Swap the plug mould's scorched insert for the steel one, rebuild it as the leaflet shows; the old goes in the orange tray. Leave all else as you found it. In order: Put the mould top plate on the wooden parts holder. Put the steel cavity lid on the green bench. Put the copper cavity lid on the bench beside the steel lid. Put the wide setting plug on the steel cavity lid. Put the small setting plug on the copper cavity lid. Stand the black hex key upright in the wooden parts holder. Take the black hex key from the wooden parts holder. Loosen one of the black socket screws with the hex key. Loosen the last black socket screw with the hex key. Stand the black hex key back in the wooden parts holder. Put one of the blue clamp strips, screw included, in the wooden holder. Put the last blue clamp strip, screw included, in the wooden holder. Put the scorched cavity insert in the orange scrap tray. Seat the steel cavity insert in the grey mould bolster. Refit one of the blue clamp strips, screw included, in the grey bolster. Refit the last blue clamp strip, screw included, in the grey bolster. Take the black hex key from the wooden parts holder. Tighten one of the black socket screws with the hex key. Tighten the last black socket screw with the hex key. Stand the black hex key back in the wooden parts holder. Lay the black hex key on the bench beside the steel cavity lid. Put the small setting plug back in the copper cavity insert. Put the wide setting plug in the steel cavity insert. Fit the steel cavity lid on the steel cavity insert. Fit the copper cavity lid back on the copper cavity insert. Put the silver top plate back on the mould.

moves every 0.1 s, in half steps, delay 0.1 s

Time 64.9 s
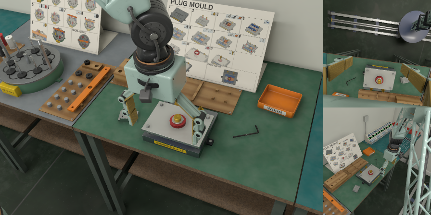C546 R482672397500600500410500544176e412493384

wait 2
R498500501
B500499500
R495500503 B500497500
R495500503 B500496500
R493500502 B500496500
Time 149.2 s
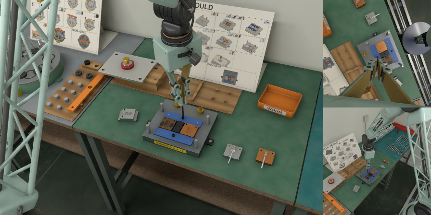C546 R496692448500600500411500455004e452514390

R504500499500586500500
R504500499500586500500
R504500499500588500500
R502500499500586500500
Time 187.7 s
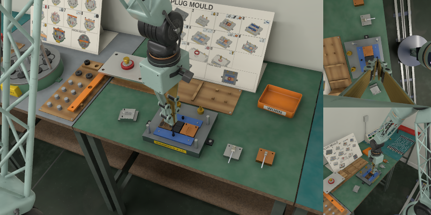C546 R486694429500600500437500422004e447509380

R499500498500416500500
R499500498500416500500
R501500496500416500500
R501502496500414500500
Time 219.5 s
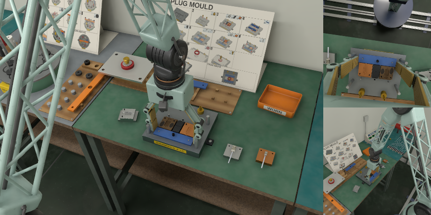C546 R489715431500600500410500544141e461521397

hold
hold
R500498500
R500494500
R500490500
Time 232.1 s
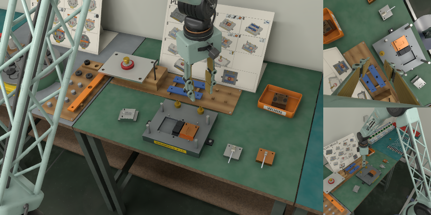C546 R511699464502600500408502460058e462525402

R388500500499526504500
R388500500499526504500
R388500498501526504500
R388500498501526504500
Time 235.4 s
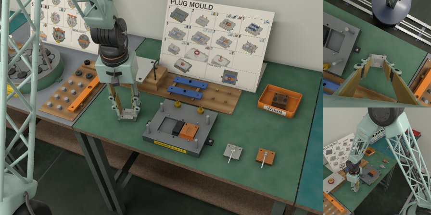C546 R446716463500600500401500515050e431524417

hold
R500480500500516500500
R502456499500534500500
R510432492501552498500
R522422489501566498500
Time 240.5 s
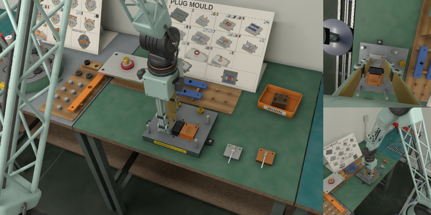C546 R484712442500600500544500590050e455521400

R500500500500500500508
hold
hold
R500496500
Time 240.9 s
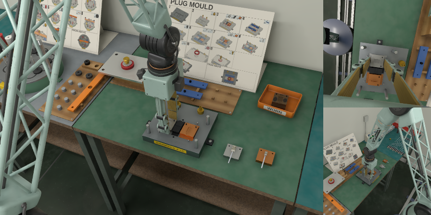C546 R484712442500600500544500590058e455520400

R500476500500496500500
R501456504500488500516
R508448523500466500500
R518454547500446500530
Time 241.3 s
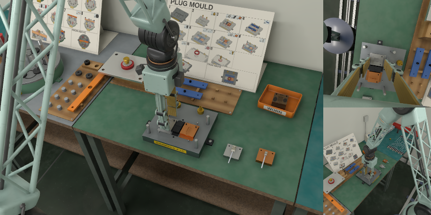C546 R484706442500600500538500592058e453518397

R525472567498434499500
R530488579500430500527
R531500585500430500500
R531500583500430500519
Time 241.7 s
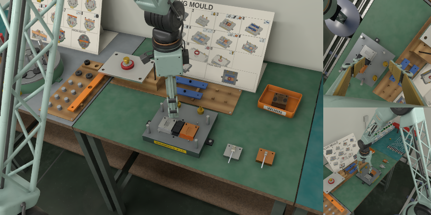C546 R490701456500600500492500600102e452518399

R531502585502432501500
R531504583502432501520
R531504583504432499500
R530510581504430499520
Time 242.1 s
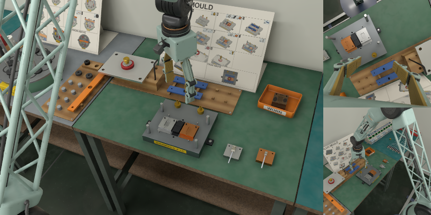C546 R496701473499600498446501584131e455525408

R527524574504432499500
R523540560502438499510
R513546537502456499500
R505540514504474499500
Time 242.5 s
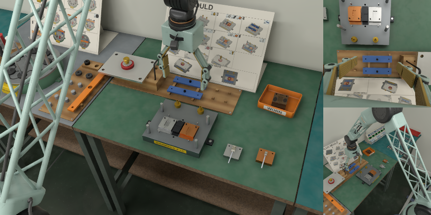C546 R501706487499600498414500550149e459534418

R501522502505488497500
R501508498
hold
R500500500
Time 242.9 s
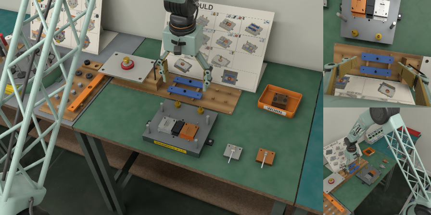C546 R501710488500600499410500543149e461537421

hold
hold
R500504500
R500518500
R500532500
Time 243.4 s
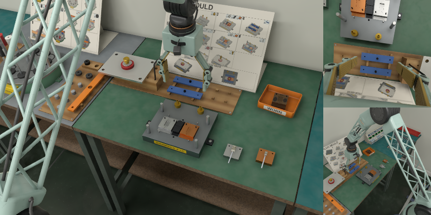C546 R501710488500600500410500543149e461537421

R500540500
R500536500
R502522501
hold
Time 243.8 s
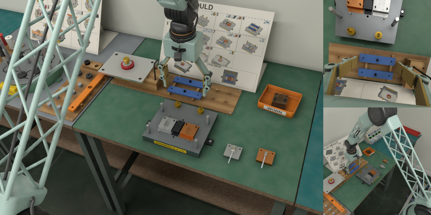C546 R501717488500600500410500544149e463541424

hold
R500498500500500500481
hold
hold
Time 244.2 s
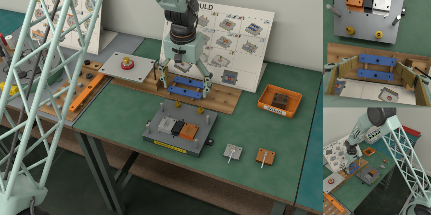C546 R502718488500600500410500544149e463542425

hold
hold
hold
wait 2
R499480498
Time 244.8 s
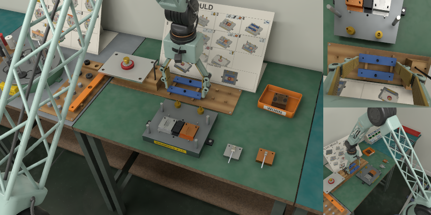C546 R502718488500600500410500544139e463542425

R498454493
R493430473
R488422451
R483438425
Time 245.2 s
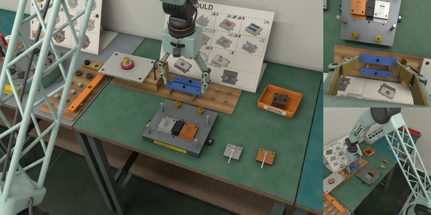C546 R501709485501600500410500543139e460536420

R479460409
R477486401
R477494396
R477498396
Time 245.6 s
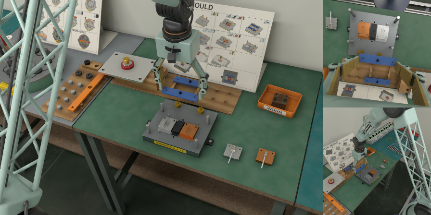C546 R496701466501600502410500543139e456524406

R475500396
R477500396
R476504398
R478518407
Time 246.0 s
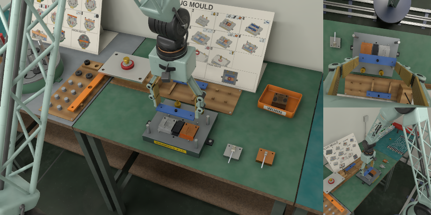C546 R492702445501600502410500543139e454517395

R481534418
R489544449
R496542478
R499528496
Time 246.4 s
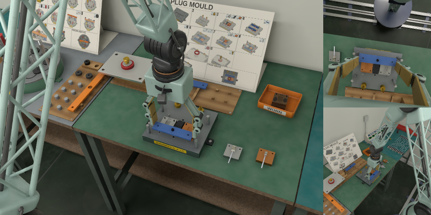C546 R488708431500600501410500544139e456516391

hold
R500496500500502500500
hold
hold
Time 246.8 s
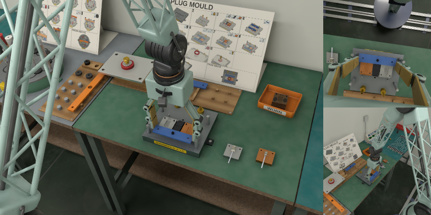C546 R488711430500600500410500544139e458518393

R499506502
R499510502
R499510502
R500504500
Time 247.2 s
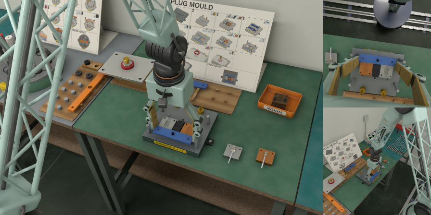C546 R488712431500600500410500544139e459519394

R501502502
R503502503
R501502502
R500506500
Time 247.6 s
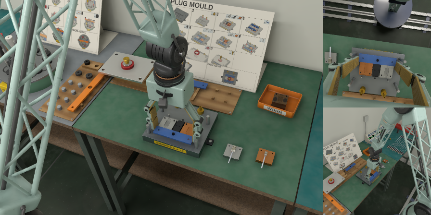C546 R489713431500600500410500544139e460520395

R500506500
R500506500
R500504500
R500506500
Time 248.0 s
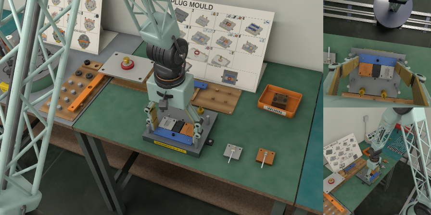C546 R489714431500600500410500544139e460521396

hold
hold
R500498500
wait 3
R500500500500500500510
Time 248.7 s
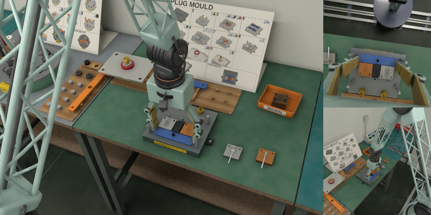C546 R489715431500600500410500544139e461521397

hold
hold
hold
R500492500
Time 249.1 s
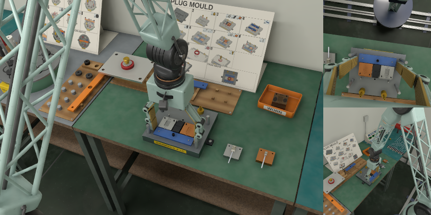C546 R489715431500600500410500544149e461521397

R499472502
R503452513
R510444540
R518454569
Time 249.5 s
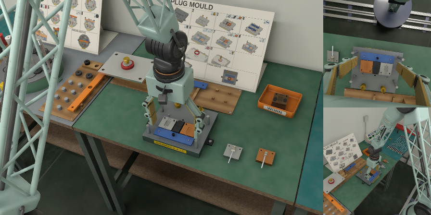C546 R489708433500600500410500544149e458518393

R524472594
R527490607
R529502614
R529502614
